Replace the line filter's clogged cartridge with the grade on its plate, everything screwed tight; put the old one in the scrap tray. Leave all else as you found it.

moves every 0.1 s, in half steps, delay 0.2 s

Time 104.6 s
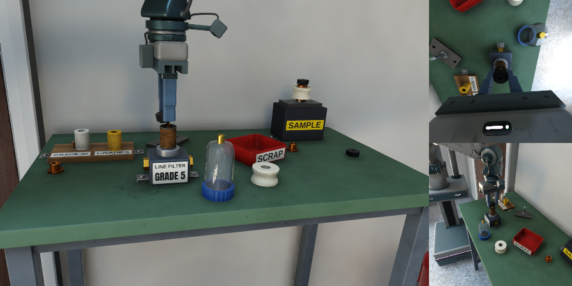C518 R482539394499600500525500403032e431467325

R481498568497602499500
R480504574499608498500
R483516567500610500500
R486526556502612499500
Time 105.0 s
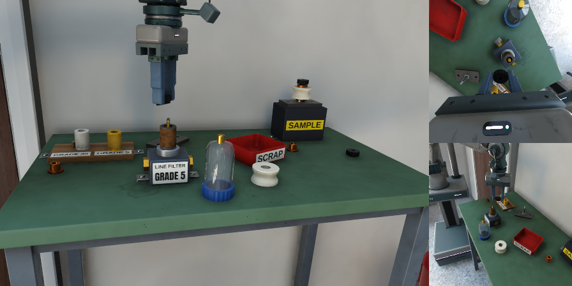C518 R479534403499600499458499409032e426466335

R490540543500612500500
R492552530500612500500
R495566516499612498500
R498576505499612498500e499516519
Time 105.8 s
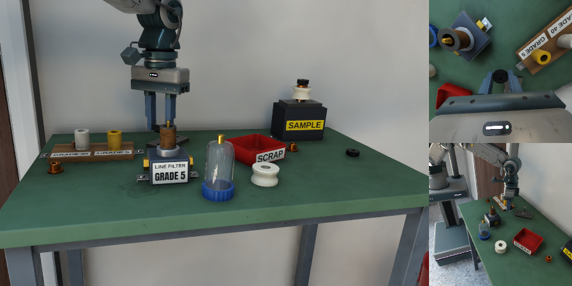C518 R476555418499600499412500548032e423473353

R499532498
R498518501
hold
hold
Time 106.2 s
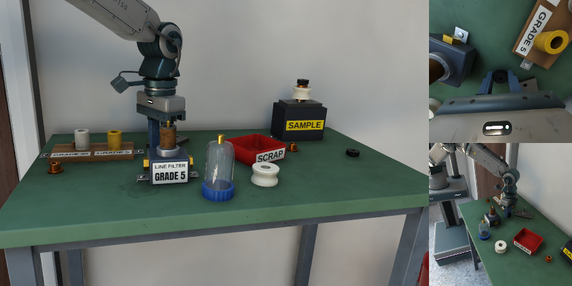C518 R476567418499600499432500573032e424476355

R500500500500500500500
hold
hold
hold
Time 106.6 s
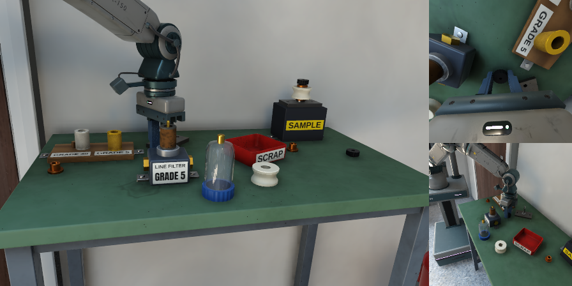C518 R476567418500600500432500573032e423476355

R500500500500500500518
hold
hold
hold
R500488500
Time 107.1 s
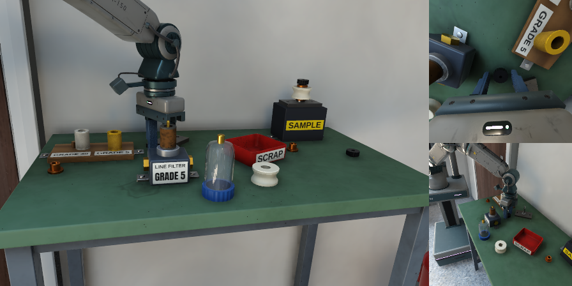C518 R475567418500600500432500573050e423476355

R500462500503500498500
R501432502508500493500
R502406499508502491500
R503398494511504487500
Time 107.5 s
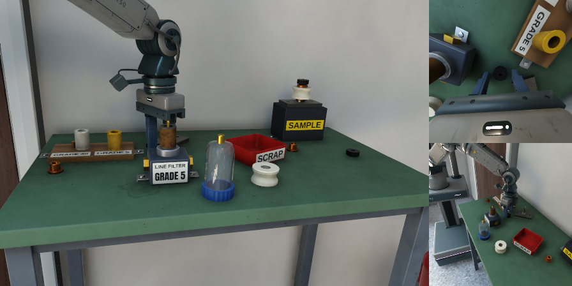C518 R476564418501600500432500573050e423474355

R507408475515506482500
R513426454520508475504
R516450431529510465500
R517470417533510461500
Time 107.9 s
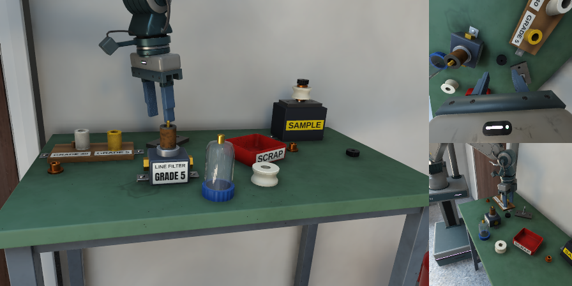C518 R476544416511599509434501575050e415461347

R517482412533510461500
R517500428529508465500
R517528461521506477500
R515546487513504486500
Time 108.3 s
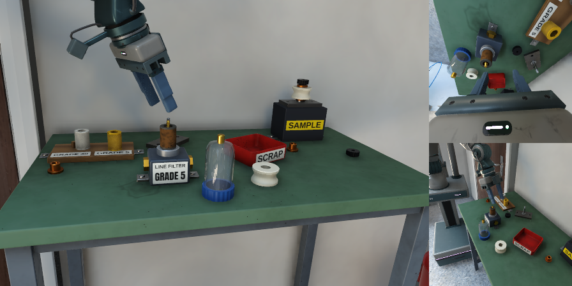C518 R480536400538588528440501580054e401444330

R513550502507502492500
R506540503504500495496
R503526501
R503514501500500500468
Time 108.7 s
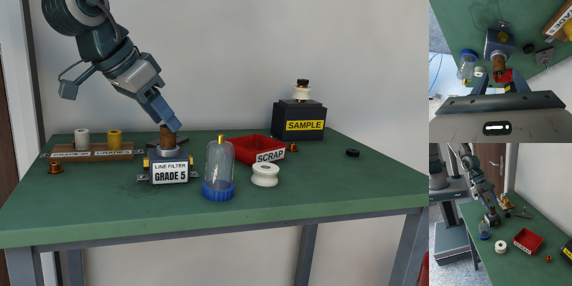C518 R483544395550579536442500582054e399444331

hold
hold
R498502501
hold
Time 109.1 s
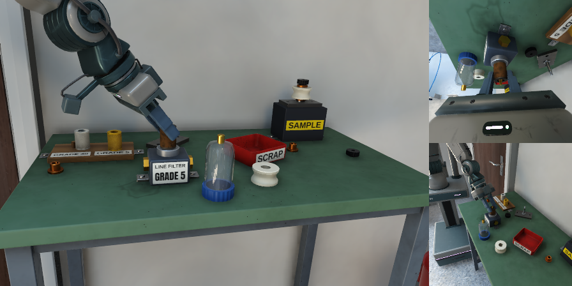C518 R484548395551578536442500582029e400445333

hold
R498472501
R498440501
R499418503
R507420505
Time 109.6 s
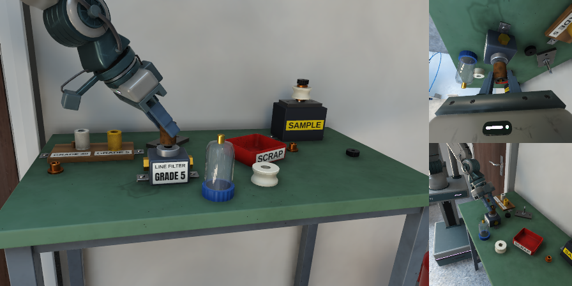C518 R484544395551578536442500582029e400444332

R525446516
R543474531
R563498550
R576506561
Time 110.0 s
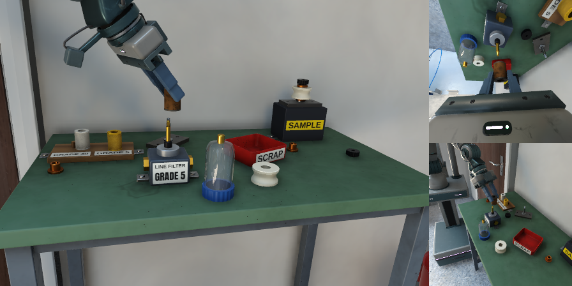C518 R487530397551578536442500582029e397441327

R584510563
R585510565
R585510565
R583512566
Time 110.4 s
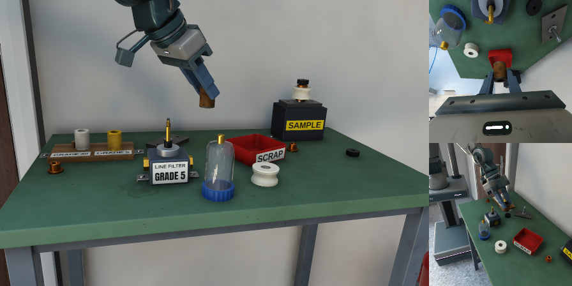C518 R503531410550579536442500582029e410451334

R582520564
R577534560
R561554546
R541570532
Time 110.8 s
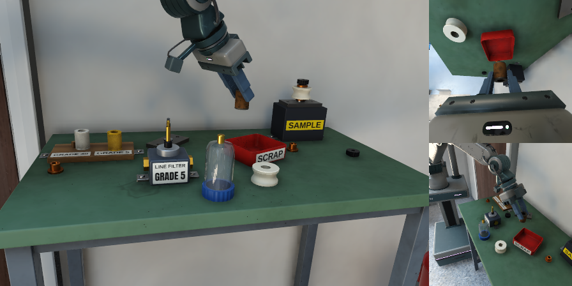C518 R521535423550579536442499582029e424468345

R522562518
R507546508499498498500
R500526500
R499516498
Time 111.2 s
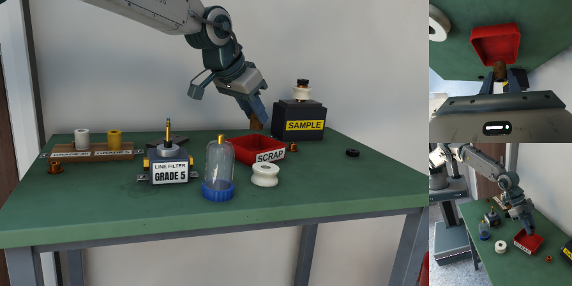C518 R529548429550578536442499582029e432486353

hold
hold
hold
hold
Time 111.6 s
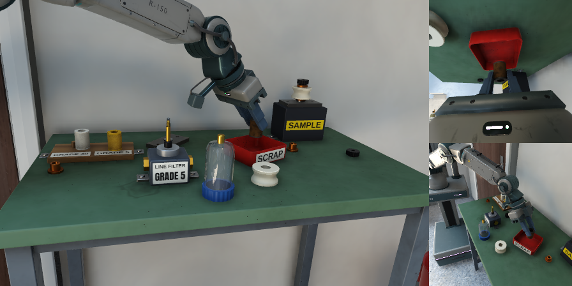C518 R529551429551578536442500581029e432488353

hold
R500526500
R500548500
R500552500
R500536500
R499524498
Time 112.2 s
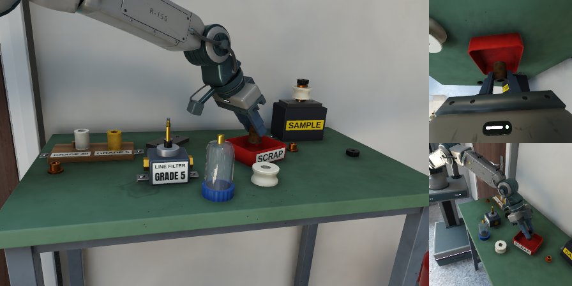C518 R529556429550578536442500581029e433489354

R500514500
R500504500
hold
hold
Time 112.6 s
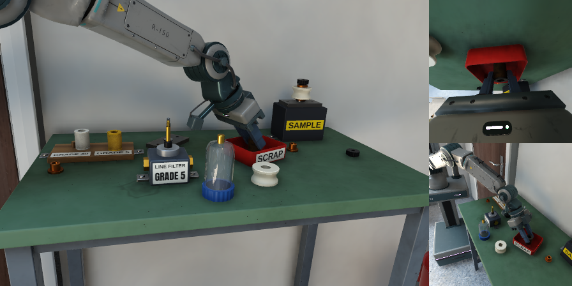C518 R529562429551578536442500581029e434492354

R500502500500500500519
hold
hold
hold
R496482498
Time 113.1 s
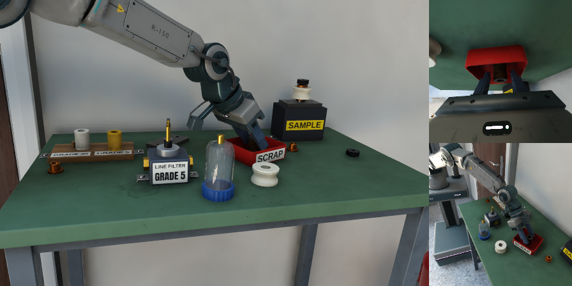C518 R529562429551578536442500581048e434492354

R489452497500498500500
R477422497500496500500
R466408496500494500500
R449412495500494500500
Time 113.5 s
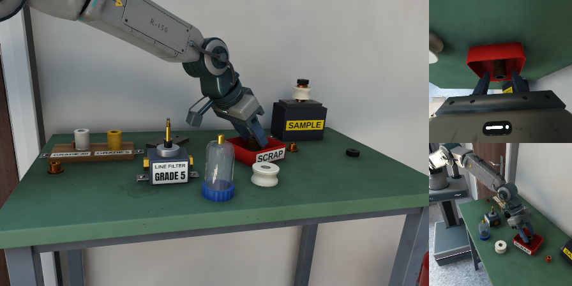C518 R528558429550578536441500581048e433489354

R427424493500494500500
R407446491500492500503
R396472487501492502500
R393490485499494503500
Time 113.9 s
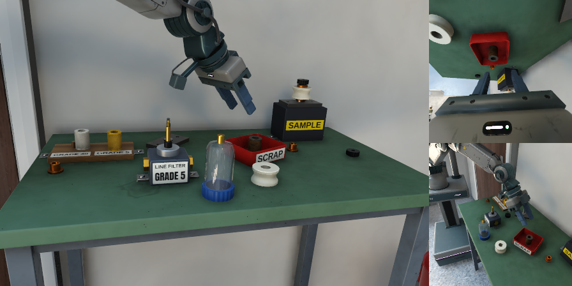C518 R517540428549578539438500578048e425472348

R391496486498494501500
R390498489500494500500
R391500486500494500500
R391502486499494503503
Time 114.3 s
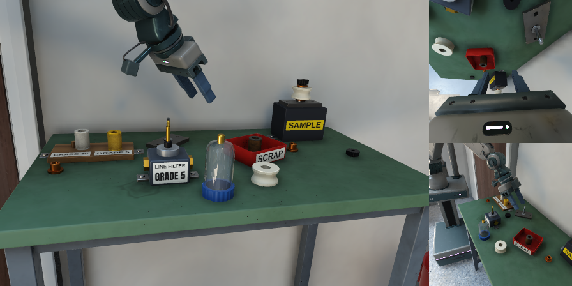C518 R494536426547578541434500575051e411455343

R390502489499494503500
R390500489498494501500
R389500487500494500500
R389502487500494500500
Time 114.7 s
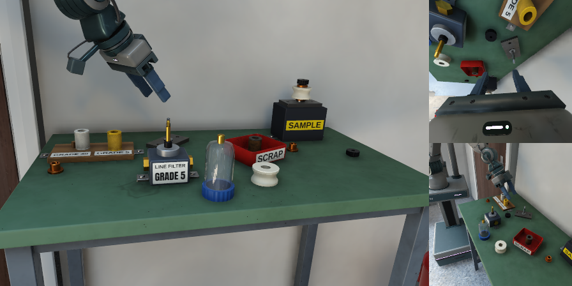C518 R471536423545578543431500572054e396445340

R391508486498494501500
R402518489498496501503
R422530492e451492507
R434540494500498500500e456500520
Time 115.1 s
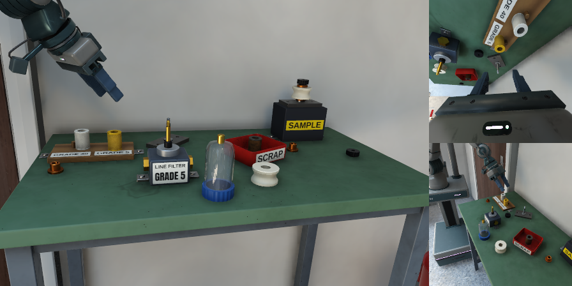C518 R447537421543578545428500569054e379438338

R449540495e454504528
R460536495e455508535
R475526496e468506529
R487516498e480506521
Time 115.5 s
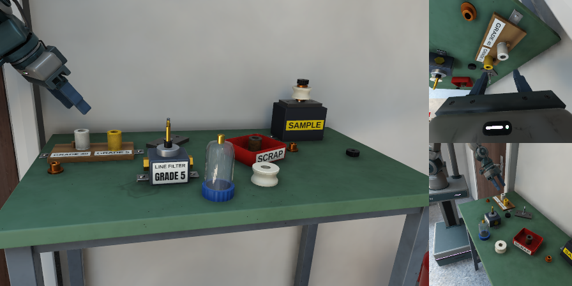C518 R433544419543578546427501568057e369438342

R495508498
R499504498500500500500
R500500500
hold
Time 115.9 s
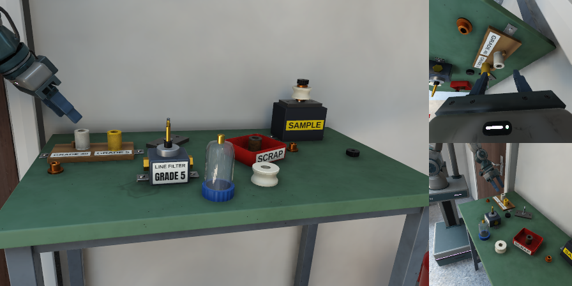C518 R429548419543578546427500568057e363439346

R500500500500500500494
R505520504
R514546508
R517554513
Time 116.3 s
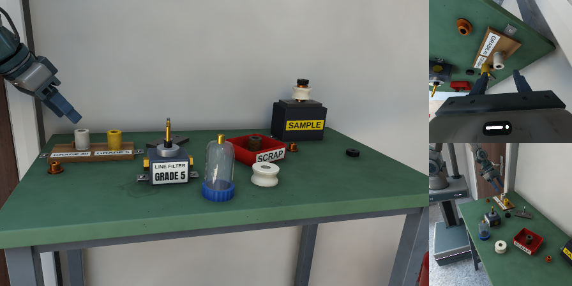C518 R429548419543578546427500568050e363439346

R515546514500500500497
R510530510
R507518505
R504508502
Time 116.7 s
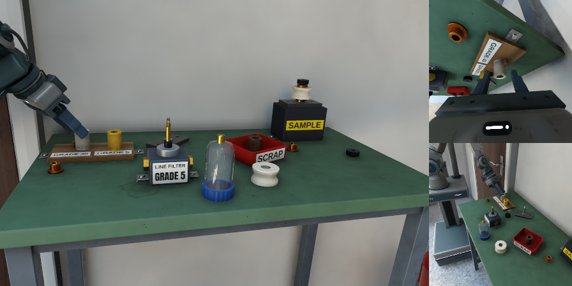C518 R432558421543578545427500568048e363445357

hold
hold
R500500500500500500473
hold
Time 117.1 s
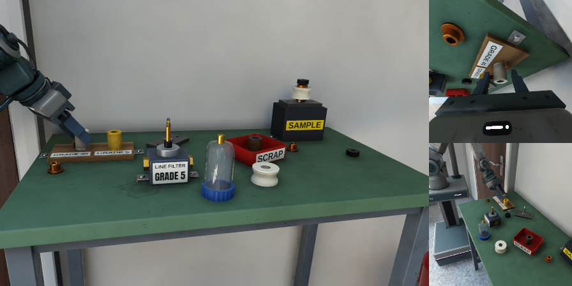C518 R433560422543578546427500568048e363447360

hold
hold
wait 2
R499468498500502500490
R500436500500504500500
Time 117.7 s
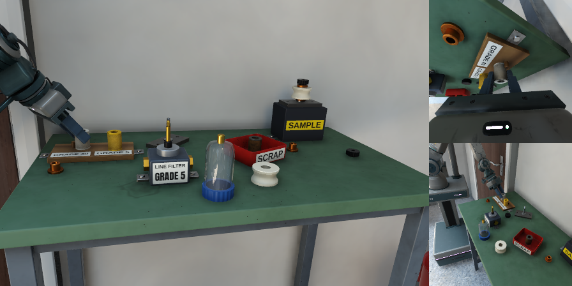C518 R433560422543578546427500568028e363447360

R502410499500506500500
R507400496500508500500
R522400490500508500500
R540410477500508500500
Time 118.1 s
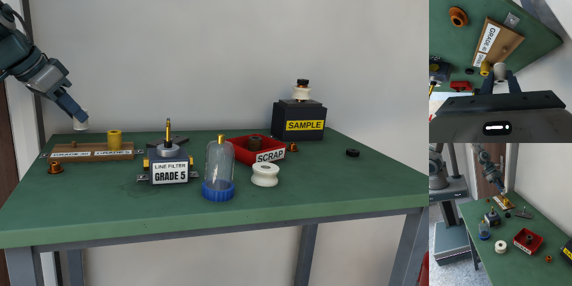C518 R434546422544578544429500571028e366441349

R565434465500510500500
R582458458500510500500
R592482452500508500500
R598494449500508500500
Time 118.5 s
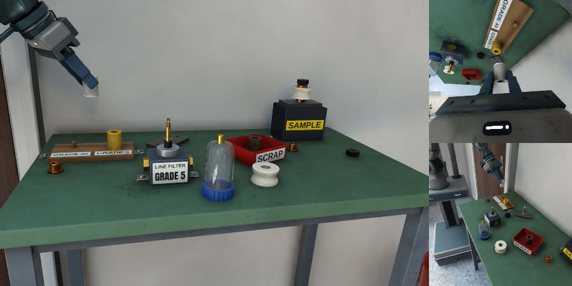C518 R444529416547578541434500575028e372436333

R599500448502508499500
R598500449502508499500
R597500447500508500500
R591502450499508498500
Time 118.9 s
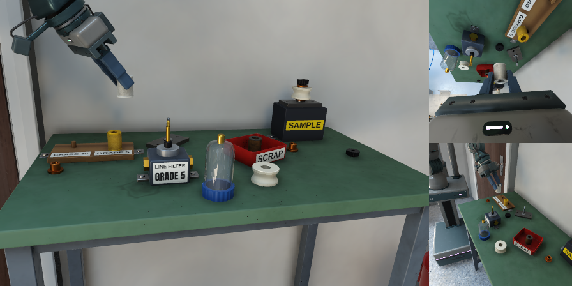C518 R464528405549578539438500579028e380436330

R574510460
R551520473500504500500
R526540485
R506560494
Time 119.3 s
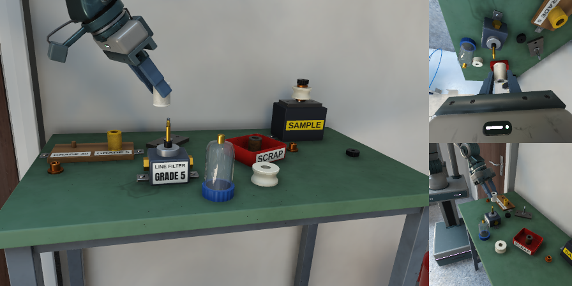C518 R481529396551578536442500581028e391439328

R500558500
R500546500
R499530498
R497516499
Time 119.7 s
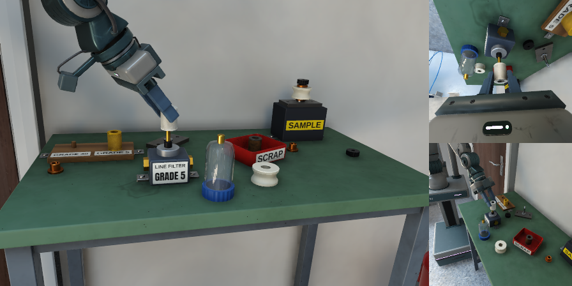C518 R484540395551578536443500582028e396442331

R498506501
hold
hold
hold
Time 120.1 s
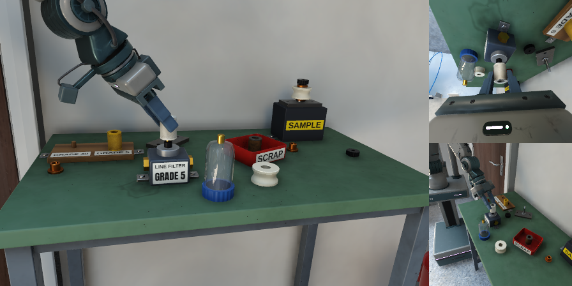C518 R483544395551578536443500582028e398443333

R500504500
R502510499
R502514499
R500514500
R500514500
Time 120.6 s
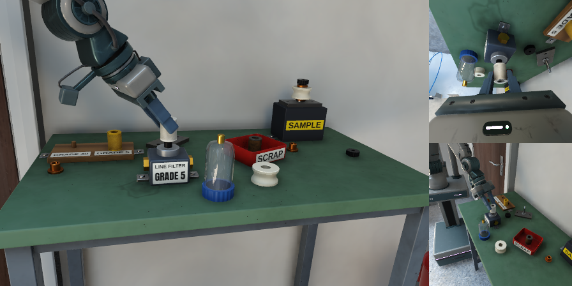C518 R483545395551578536443500582028e398444333

R501518502
R501514502
R500504500
hold
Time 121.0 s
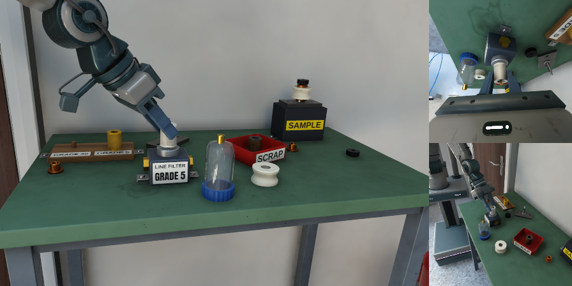C518 R483548394551579535443500582028e399445335

hold
R500500500500500500500
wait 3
R500500500500500500522
hold
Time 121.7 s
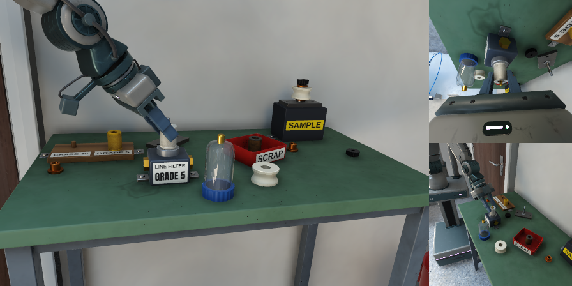C518 R483548394551578536443500582028e399445335

hold
R500500500
R500488500498500501500
R500460500496498505500
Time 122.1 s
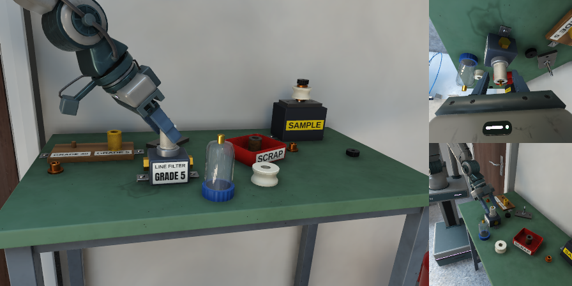C518 R483548394551578536443500582050e399445335

R497438506492496509500
R494440517487496517500
R490460543482494524503
R484488569471492535500
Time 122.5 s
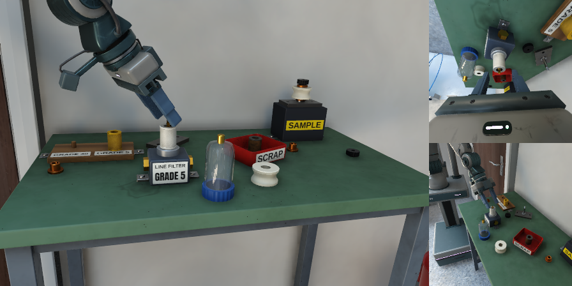C518 R483539395547582533441501581050e398443331

R476510583465490540500
R473528582463488544500
R477544566465488540500
R485568543476492530500
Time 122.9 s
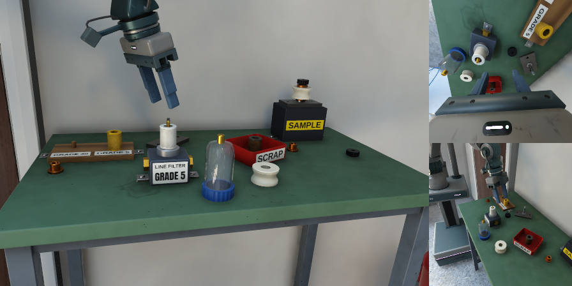C518 R479537410522596516436501577053e405450339

R489580525487496517500
R493568508493498508500
R497548499496498505500
R501530497498500504500
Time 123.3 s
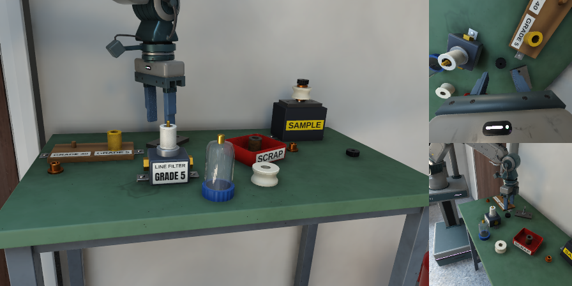C518 R475551418502600501432500573053e417468354

R499516498
hold
hold
hold
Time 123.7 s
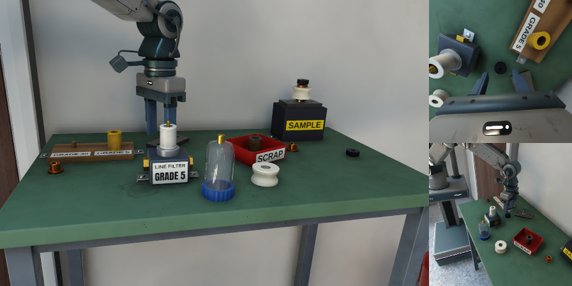C518 R475557418499600500432500573053e419472356

hold
R500522500500498500496
R500544500500498500493
R500548500
R500536500
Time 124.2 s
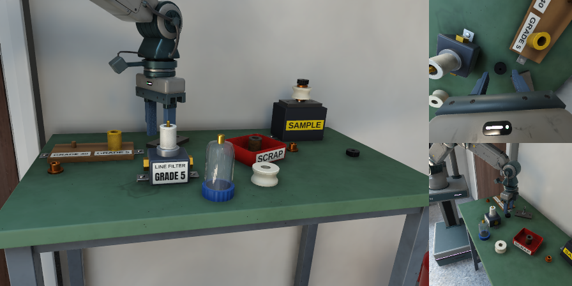C518 R475559418499600500431500573049e420472357

R499522498
R500514500
hold
hold
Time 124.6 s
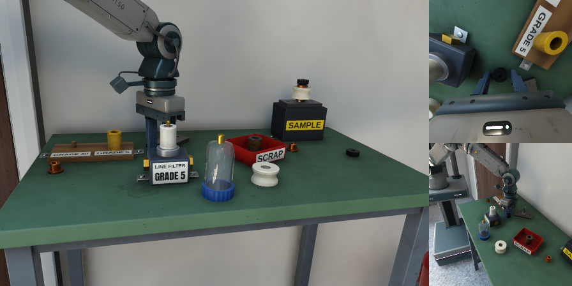C518 R475567418499600500431500572046e421475358

R499498498500500500460
R499498498500500500460
R500500500500500500464
hold
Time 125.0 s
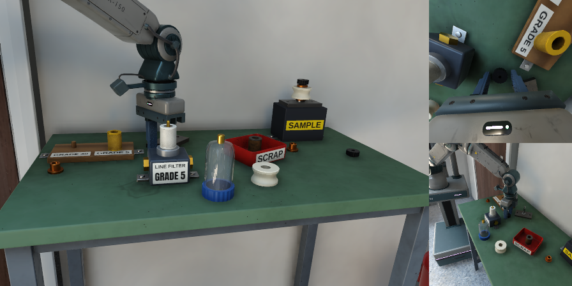C518 R475568418499600500431500572035e421476358

hold
hold
R500472500500468500500
R500444500500432500500
R500422500500408500500
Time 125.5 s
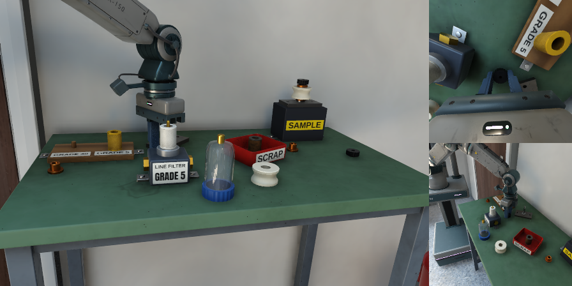C518 R475568418499600500431500572031e421476358

R500418500500400500500
R502416499500396500500
R502420495498394501500
R506430485498394501500
